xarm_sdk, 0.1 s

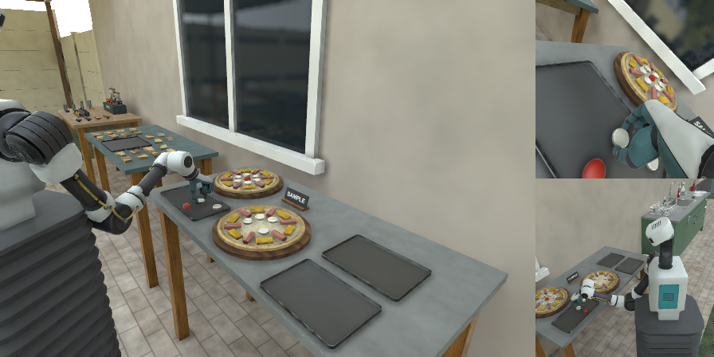R 574 -213 23, 0 0 -100, 99 -16 0, 19, tips 15 22 124, 15 68 125, 6 44 72, -10 40 63, -21 40 57. Base. Camera -453 -925 585, 87 35 -36, 37 -93 0
arm.set_servo_cartesian([574.0, -213.5, 23.4, -179.9, -0.1, 80.9])
arm.set_gripper_position(166)
arm.move_thumb(15.0, 22.2, 124.4)
arm.move_index(15.2, 68.2, 125.3)
arm.move_middle(6.1, 43.8, 71.6)
arm.move_ring(-9.7, 40.1, 63.3)
arm.move_little(-20.9, 39.6, 57.4)
base.move(0.0, 0.0, 0.0)

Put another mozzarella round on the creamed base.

arm.set_servo_cartesian([569.2, -223.5, 55.6, -180.1, 0.2, 79.4])
arm.set_gripper_position(29)
arm.move_thumb(15.0, 29.2, 123.5)
arm.move_index(15.0, 62.1, 124.6)
arm.move_middle(6.1, 43.8, 68.6)
arm.move_ring(-9.8, 40.4, 61.2)
arm.move_little(-20.4, 39.1, 56.2)
